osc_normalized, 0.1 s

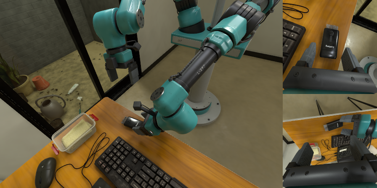R 807 -65 193, 17 24 -96, -17 96 21, 94. L 856 45 41, 17 -75 -64, -98 -22 0, 66. Camera 1069 278 526, -50 -50 -71, -62 77 -10

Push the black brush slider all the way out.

[0.000, 0.000, 0.000, 0.000, 0.000, 0.000, -1.00, -0.009, 0.044, 0.111, 0.000, 0.000, 0.000, -0.41]
